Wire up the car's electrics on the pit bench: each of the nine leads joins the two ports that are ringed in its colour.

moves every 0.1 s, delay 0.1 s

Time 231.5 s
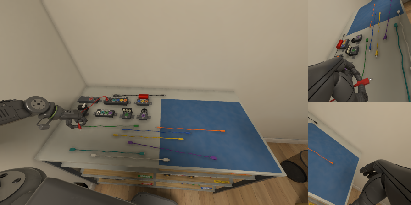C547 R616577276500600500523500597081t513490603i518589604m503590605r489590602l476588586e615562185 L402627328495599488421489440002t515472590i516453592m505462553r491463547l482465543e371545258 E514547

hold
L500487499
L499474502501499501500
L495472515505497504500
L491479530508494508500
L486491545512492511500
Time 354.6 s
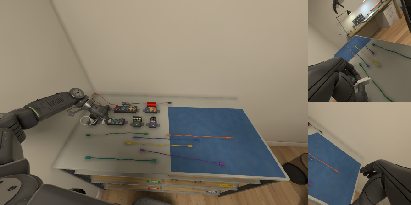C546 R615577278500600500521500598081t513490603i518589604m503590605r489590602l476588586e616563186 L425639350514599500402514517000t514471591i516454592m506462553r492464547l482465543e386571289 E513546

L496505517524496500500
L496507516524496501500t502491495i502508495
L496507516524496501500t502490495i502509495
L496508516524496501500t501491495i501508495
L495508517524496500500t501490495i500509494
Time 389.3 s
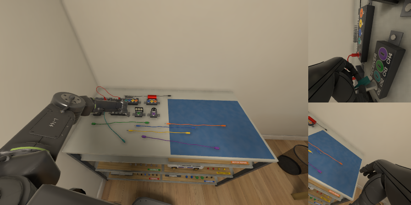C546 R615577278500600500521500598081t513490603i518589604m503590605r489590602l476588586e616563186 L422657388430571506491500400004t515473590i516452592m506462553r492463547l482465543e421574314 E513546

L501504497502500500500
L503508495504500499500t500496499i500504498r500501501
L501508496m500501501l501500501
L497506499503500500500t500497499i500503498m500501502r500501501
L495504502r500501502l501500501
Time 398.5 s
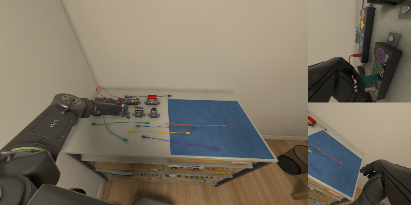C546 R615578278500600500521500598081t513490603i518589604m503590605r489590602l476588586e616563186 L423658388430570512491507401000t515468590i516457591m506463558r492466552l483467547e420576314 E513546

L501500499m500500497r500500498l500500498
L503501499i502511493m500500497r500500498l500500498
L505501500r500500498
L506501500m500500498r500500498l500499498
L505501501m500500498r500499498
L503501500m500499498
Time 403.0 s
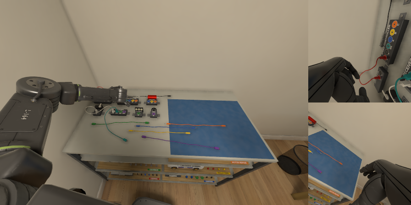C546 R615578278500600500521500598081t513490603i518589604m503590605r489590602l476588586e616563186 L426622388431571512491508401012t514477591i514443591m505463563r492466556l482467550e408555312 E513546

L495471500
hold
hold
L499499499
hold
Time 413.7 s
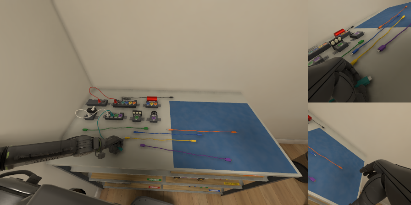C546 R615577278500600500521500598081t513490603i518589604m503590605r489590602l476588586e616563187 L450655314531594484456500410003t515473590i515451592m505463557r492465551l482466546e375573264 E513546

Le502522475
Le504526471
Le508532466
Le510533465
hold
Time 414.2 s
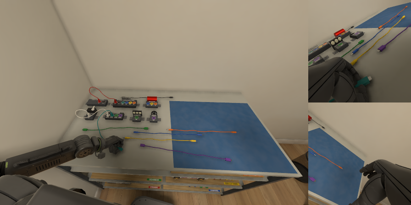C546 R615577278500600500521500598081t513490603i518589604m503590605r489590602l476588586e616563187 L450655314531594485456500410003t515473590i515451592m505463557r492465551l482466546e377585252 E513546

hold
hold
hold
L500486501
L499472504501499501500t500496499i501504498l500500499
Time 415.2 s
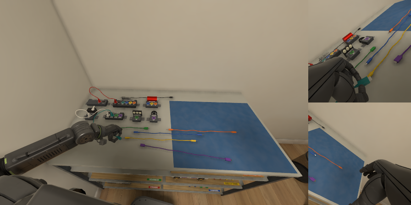C546 R615577278500600500521500598081t513490603i518589604m503590605r489590602l476588586e616563187 L447640331514599491463497407003t515473590i515451592m505463554r491465548l482466544e379587259 E513546

L492478563505493519500t501494498i501506497m500499499
L493478564505493519500t501493497i501507496m500499499
L493478563505493519500t501492496i502508495r500499499l500500499
L493478563506494519500t501491496i502509495m500500499e531503553
L493479563506494519500t501490495i502510494e528489554
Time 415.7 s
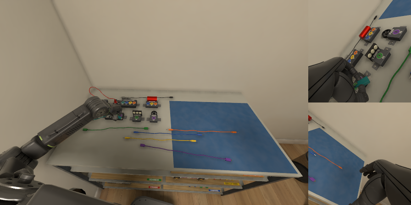C546 R615577278500600500522500598081t513490603i518589604m503590605r489590602l476588586e616563186 L444632356490599497472494404003t515472590i516451592m505462553r492464547l481465543e391595279 E513546

L492479563506493519500e526478555
L492480563506493520500e529475553
L491483560507493521500e533481546
L491489555507494522500e538489539
L493498545507495522500e538496530
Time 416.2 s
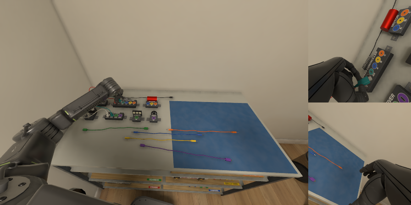C546 R615577278500600500522500598081t513490603i518589604m503590605r489590602l476588586e616563186 L439624384459591502485496401003t515472590i516451592m505462553r492464547l481465543e404587300 E513546

L494507534506496523500
L494514526506496523500
L494520520506497523500
L495527515505498519500
L496534510504499514500
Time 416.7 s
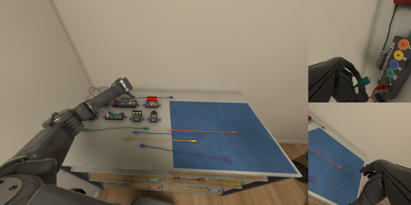C546 R615577278500600500521500598081t513490603i518589604m503590605r489590602l476588586e616563186 L436630395433574505491499400003t515472590i516451592m505462553r492464547l481465543e418588308 E513546

L497535505
L498532501501500503500
L499522499
Lt501491496i501509495
Lt501495498i500506497
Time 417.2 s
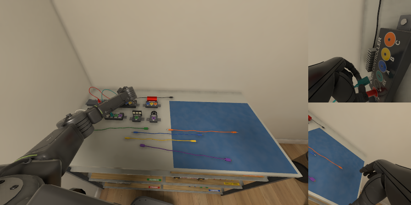C546 R615577277500600500521500598081t513490603i518589604m503590605r489590602l476588586e616563186 L435640396429571506492500400003t515472590i516451592m505462553r492464547l481465543e425592308 E513546

Lt501496498i500505497
hold
hold
hold
hold
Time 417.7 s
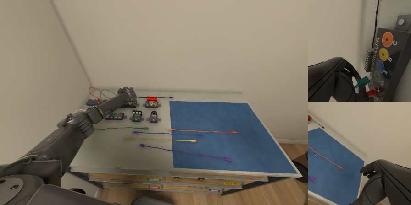C546 R615577278500600500521500598081t513490603i518589604m503590605r489590602l476588586e616563186 L435640396430571506491500400004t516473590i515451592m505462553r492464547l481465543e424592308 E513546

hold
L500505496502500500500t500496499i501504498m500500501r500501501l501500501
L501510493503500500500
L500511495503500500500t500497499i501503498m500501502r500501502l501500502
L497509498i500503499m500501502
L495505502m500500502r500500502l500501502
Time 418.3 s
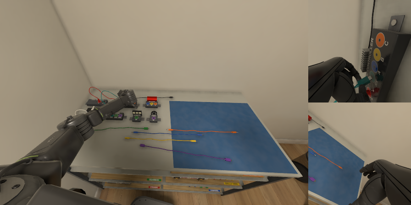C546 R615577278500600500521500598081t513490603i518589604m503590605r489590602l476588586e616563186 L435643395429570508492503400003t516473590i516451592m505463555r492465549l482465544e424594306 E513546

L495503503m500500502
L497502501
L500502500
L502501499
L502501499
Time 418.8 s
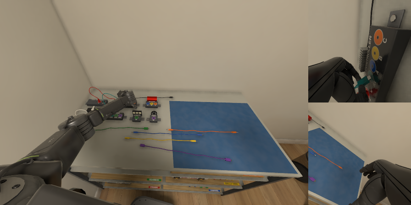C546 R615577278500600500521500598081t513490603i518589604m503590605r489590602l476588586e616563186 L435644396430570508492503400003t515473590i515451592m505463556r492465550l482466546e425594307 E513546

L503500499
L505499498i501504498
L506499498t501496499
L507499499m500500499r500500499l500500499
L507499499t501495498i501505497l500499499
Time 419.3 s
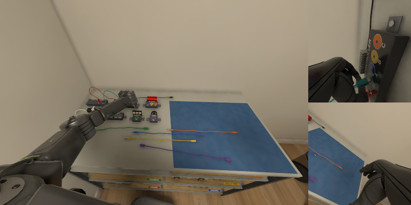C546 R615577278500600500521500598081t513490603i518589604m503590605r489590602l476588586e616563186 L437644396430570508491503400003t515473590i515451592m505463556r492465550l482466546e426594307 E513546

L506500499m500500498r500500498l500499498
L504500499
Lm500499498
hold
Lt500496498i500505498
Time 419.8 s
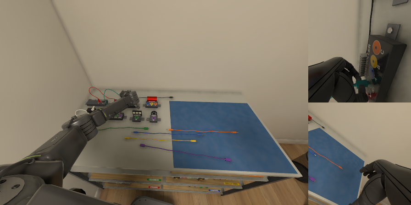C546 R615577278500600500521500598081t513490603i518589604m503590605r489590602l476588586e616563186 L439644395429570508491503400004t515473590i516451592m505462554r492465548l482465544e427594307 E513546

Lt500497499i500503499m500500501
Lm500501502r500500501l501501501
Lt501494497i501506497m500501503r500500502l501501502
Lt501490496i502509495m500500501r500500501
Lt502488494i503512493m500500499r500500499l500499500
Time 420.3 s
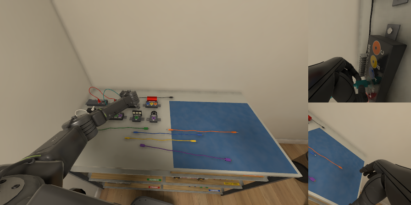C546 R615577278500600500521500598081t513490603i518589604m503590605r489590602l476588586e616563186 L439644395429570508491503400003t514473590i515451592m505463556r492465550l482466545e427594307 E513546

Lr500499498l500499499
Lt502488494m500499498l500499498
hold
L499501499502500499500
L498502498504500497500
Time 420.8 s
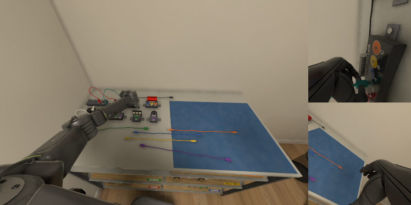C546 R615577278500600500521500598081t513490603i518589604m503590605r489590602l476588586e616563186 L439644395430571509492504400004t514473590i515451592m505462554r492464548l482465543e427594307 E513546

L498504498506500496500t502486493i503513492m500500499r500500499
L497506498506500497500t502484491i503515490
L497508498506500498500t503482490i504517489
L497509498505500499500t504480488i504519486
L497508498504500499500t505478486i505521484
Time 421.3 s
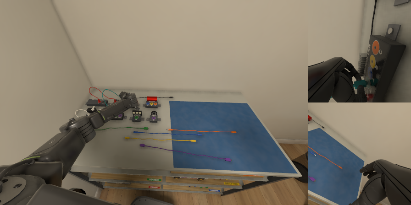C546 R615577278500600500521500598081t513490603i518589604m503590605r489590602l476588586e616563186 L438646395432572514492512401003t513472590i515451592m505462553r492464547l482465543e425596305 E513546

Lt505476484i505523482
L498504498
hold
Lt506476484i506524481
hold
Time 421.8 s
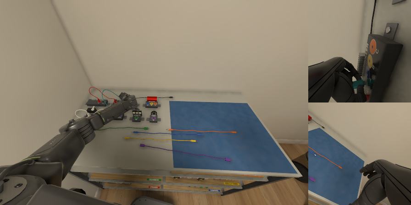C546 R615577278500600500521500598081t513490603i518589604m503590605r489590602l476588586e615563186 L438647395433572516492514401002t512471590i515450593m505462553r492464547l482465543e425597305 E513546

hold
hold
hold
hold
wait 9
L499505498500500504500
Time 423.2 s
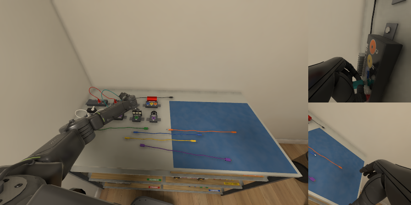C546 R615577278500600500521500598081t513490603i518589604m503590605r489590602l476588586e615563186 L438647395433572516492514401002t512471590i515450593m505462553r492464547l482465543e425597305 E513546

L500506498500500506500
L500506498500500506500
hold
Li506525479
hold
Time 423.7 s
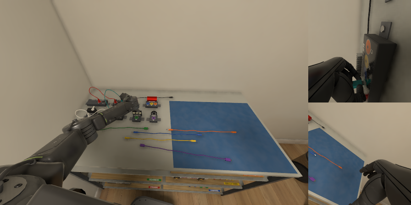C546 R615577278500600500521500598081t513490603i518589604m503590605r489590602l476588586e615563186 L438647395428568516491514401002t512470589i515450594m505462553r492464547l482465543e427597305 E513546

hold
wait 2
L499502499t506479487i506524481m500500501r499500501
L499500499500500500500t504488494i503514490m500501504r500502502l500500502
Lt503500499i500502496m500501508r500502504l500501503
L498498499t503504501i500497498r500502507l501502506
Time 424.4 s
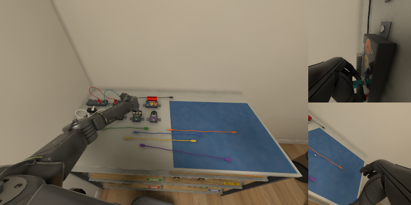C546 R615577278500600500521500598081t513490603i518589604m503590605r489590602l476588586e616563186 L438647395428568516491514401002t512470590i515450594m505463555r492465548l482465544e427597305 E513546

L497493500497500499500t503505501i500497498m500500503r500501507
L495486502495500498500i500497499m500500502r500500506l500501503
L494482503494500498500m500500502r500500504l500500501
L494483503495500498500t500500501i500500501r500499501l500500501
L496489501t500499500
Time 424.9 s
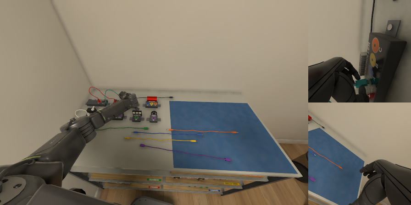C546 R615577278500600500521500598081t513490603i518589604m503590605r489590602l476588586e616563186 L437643396429570512492509401008t515475590i515446591m505463561r492467557l482467549e425595306 E513546

L498494500i500501500r500500499
Lr500500499
hold
hold
L498500500
L497500501
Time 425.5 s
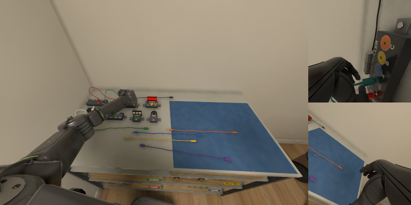C546 R615577278500600500521500598081t513490603i518589604m503590605r489590602l476588586e616563186 L436641396430571511492507401007t515474590i515447591m505463562r492466556l482467550e424594306 E513546

hold
hold
hold
hold
hold
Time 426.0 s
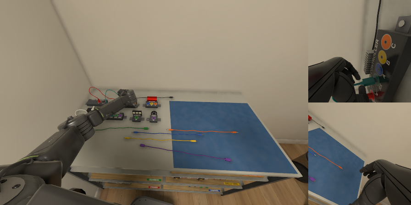C546 R615577278500600500521500598081t513490603i518589604m503590605r489590602l476588586e616563186 L436641397430571511492507401007t515474590i515447591m505463562r492466556l482467550e425594306 E513546

hold
Lt500499500i500502500
Lt499496500i500505500
hold
Lt500497500i501505500
Lt500497500i500505500
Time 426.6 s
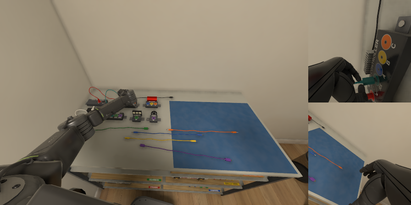C546 R615577278500600500521500598081t513490603i518589604m503590605r489590602l476588586e616563186 L436641397430571511492507401001t514471591i515451592m505463562r492466556l482467550e425594306 E513546

Lt500502500i500505500
Lt501499499i501503499
Lt501492496i501507496m500500498r500500498l500500498
Lt502487493i502510493m500500497
Lt502486493i502511493r500500497l501500498
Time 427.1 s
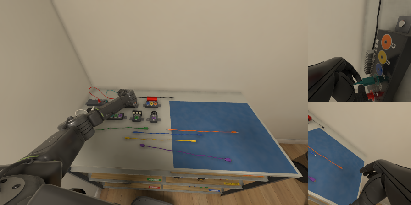C546 R615577278500600500521500598081t513490603i518589604m503590605r489590602l476588586e616563186 L436641397430571511492507401000t514471591i516455591m505463560r492466554l482467549e425594307 E513546

Lm500500497l501500498
Lr500500498
Lm500500497r500500498l500500498
L502501498r500500498l500500498
L504501497m500500497r500500498
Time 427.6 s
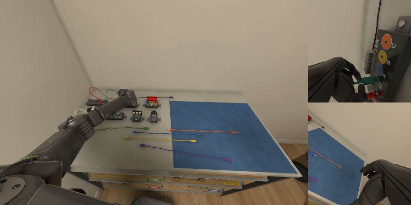C546 R615577278500600500521500598081t513490603i518589604m503590605r489590602l476588586e616563186 L436641397430571511492507401000t514471591i517455591m505463556r492466551l482467546e425594307 E513546

L505501496
L505501496m500500498r500500498l500499498
L504502497
hold
Lm500499499r500499499l500499499
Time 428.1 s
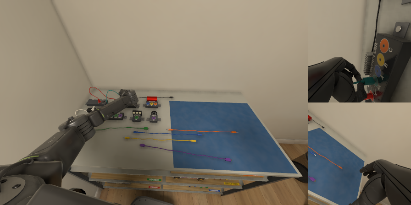C546 R615577278500600500521500598081t513490603i518589604m503590605r489590602l476588586e616563186 L438641396430571511492507401000t515468589i517457589m505463553r492466549l482466544e425594306 E513546

hold
hold
Lr499499499
L498501499t502487493i502512494
L496502500t502486492i502512493
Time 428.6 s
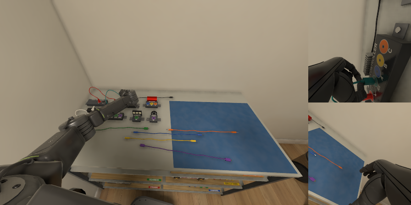C546 R615577278500600500521500598081t513490603i518589604m503590605r489590602l476588586e616563186 L438641396430571511492507401000t515467589i517457589m505462553r491465548l482465543e425594306 E513546

L495503500r500499499
L495505499
L496507499t502486492
L497509499
L497511499
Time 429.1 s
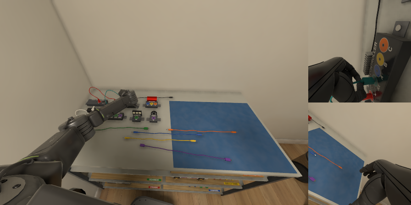C546 R615577278500600500521500598081t513490603i518589604m503590605r489590602l476588586e615563187 L437642396430571512492508401000t514467588i517458588m505462553r492464547l482465543e425595307 E513546

L497513499
L496513499
L496512499
hold
hold
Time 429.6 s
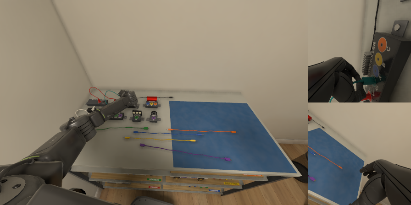C546 R615578278500600500521500598081t513490603i518589604m503590605r489590602l476588586e615563188 L437643397431571512492508401000t514466588i517457588m505462553r492464547l482465543e426595308 E513546

L498505499
L499500499500500500500t502493497i501506498m500500502r500500501l500500501
L499499499t501503501i499495502m500501505r500502505l501501505
L499499499t500510503i498487503m500502507l500501504
L500498498t500512503i497485503m500501507r500501507l500501505
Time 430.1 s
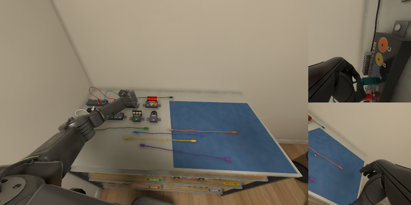C546 R615577278500600500521500598081t513490603i518589604m503590605r489590602l476588586e616563186 L437642396431571512492508401000t514469589i516453590m506463557r492466551l482466546e425595306 E513546

L502496498t501512503i498489502m500500506l500501503
L503492498t501506501i500496501m500499506r500500503
L504488498t500501499
L503486498t500498499i500501500m499500502l500500501
L502486498m500500499
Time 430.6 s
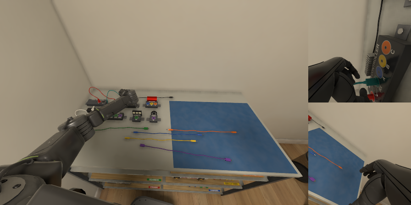C546 R615577278500600500521500598081t513490603i518589604m503590605r489590602l476588586e616563186 L439638395431571512492508401013t514478591i514443592m505463565r492466555l482467550e424594306 E513546

L501489499m500500498
hold
hold
hold
hold
L505487498
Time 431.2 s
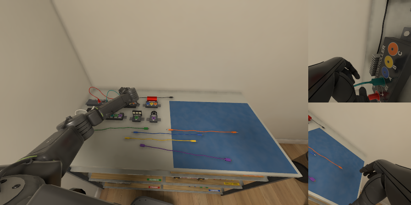C546 R615577278500600500521500598081t513490603i518589604m503590605r489590602l476588586e616563186 L439636395431571512492508401012t514477590i514443592m505463563r492466555l482467550e424593306 E513546

L510475497501500500500
L514466495504500498500
L514467493508499496500e506518489
L505475490513497494500e506531480
L497485488517496493500e503535474
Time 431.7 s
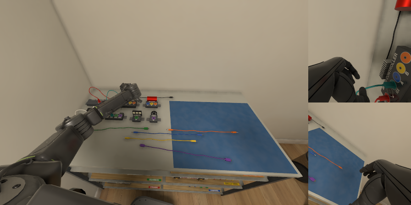C546 R615577277500600500521500598081t513490603i518589604m503590605r489590602l476588586e616563186 L445625394434573517493516402012t515477590i514443592m505463563r492466555l482467550e424597304 E513546

L491491487520495492500e498531472
L491494488521495491500e500530471
L492496488522495491500e504530470
L492496488522495491500e509530469
L493496487522495491500e512529468
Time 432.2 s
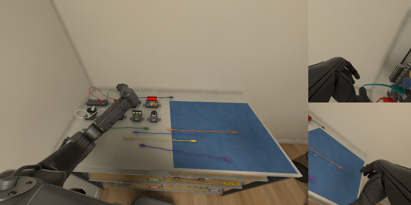C546 R615577278500600500521500598081t513490603i518589604m503590605r489590602l476588586e616563186 L442622390442573535503545411012t515477590i514443592m505463563r492466555l482467550e425610292 E513546

L493496487522495491500e512525469
L493496488522495491500e507519474
L493496489521495492500
L494496494513497495500
L496496499502500500500
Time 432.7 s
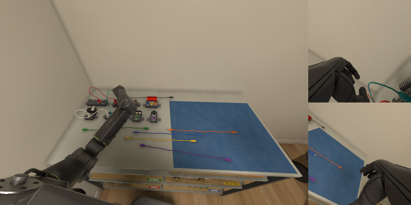C546 R615577278500600500521500598081t513490603i518589604m503590605r489590602l476588586e616563186 L440619386448567552516568428012t515477590i514443592m505463563r492466555l482467550e427617282 E513546

L497495504490502505500
L499494508483503508500
L499493510480504509500e509491519
L500494511479504509500e518493518
L500494511479505509500e525495516
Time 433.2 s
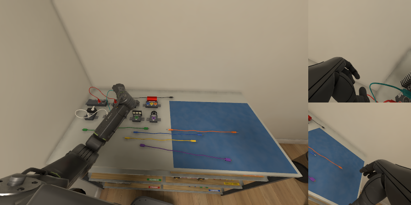C546 R615577278500600500521500598081t513490603i518589604m503590605r489590602l476588586e616563186 L439618389442572539507552415012t515477590i514443592m505463563r492466555l482467550e429615287 E513546

L500494511479505509500e530494517
L500494511479505509500e532492518
L500494511478504509500e529488521
L500495511478504509500e521483524
L500494511479504509500
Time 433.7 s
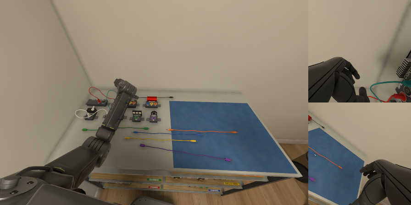C546 R615577278500600500521500598081t513490603i518589604m503590605r489590602l476588586e615563186 L439615393434573520496522403012t515477590i514443592m505463563r492466555l482467550e441610295 E513546

L500495508485504507500
hold
L499499500497501501500
L498499499
hold
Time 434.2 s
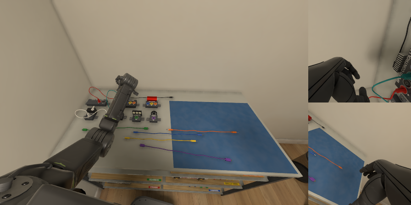C546 R615577278500600500521500598081t513490603i518589604m503590605r489590602l476588586e616563186 L439614395431571512492508401012t515477590i514443592m505463563r492466555l482467550e443606300 E513546

hold
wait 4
L498500500 B500499498
B501497489
B503494475
L501499499 B505490460
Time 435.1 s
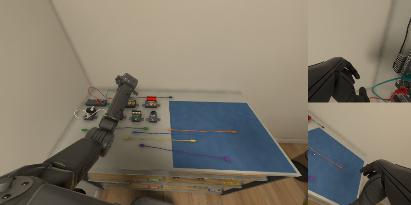C546 R615577278500600500522500598081t513490603i518589604m503590605r489590602l476588586e616563186 L439614396431571512492508401012t515477590i514443592m505463563r492466555l482467550e443606300 E513546

B506486448
B507483438
B507481431
B508480426
B508480425
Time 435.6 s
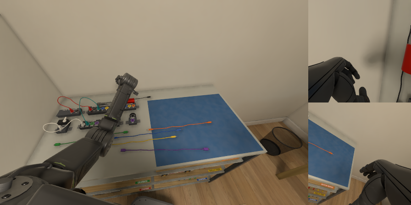C546 R615577277500600500521500598081t513490603i518589604m503590605r489590602l476588586e616563182 L439614395431571512492508401012t515477590i514443592m505463563r492466555l482467550e446606302 E513546

B507481428
B507482435
B506485443
B505488454
B503491467
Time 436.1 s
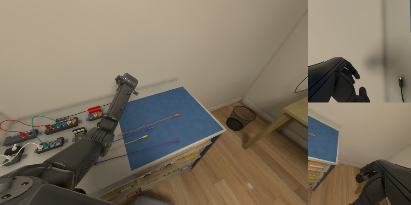C546 R614577277500600500521500598081t513490603i518589604m503590605r489590602l476588586e615563184 L439614395430571512492508401012t515477590i514443592m505463563r492466555l482467550e443606301 E513546

B502495482
hold
hold
hold
hold
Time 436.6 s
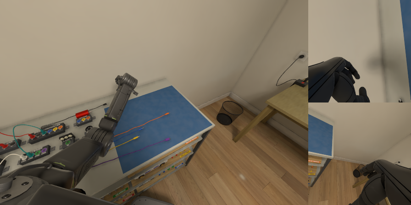C546 R615577278500600500521500598081t513490603i518589604m503590605r489590602l476588586e616563186 L439614396431571512492508401012t515477590i514443592m505463563r492466555l482467550e443606300 E513546

hold
L500499499 E502500
E518500
E547500
E582500
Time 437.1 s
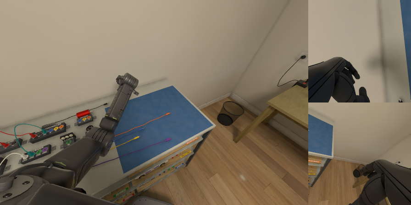C546 R618577270500600500528500596081t513490603i518589604m503590605r489590602l476588586e612563178 L450614399431571516485508401012t515477590i514443592m505463563r492466555l482467550e447606304 E516546

E608500
E620500
E612500
E587500
E552500
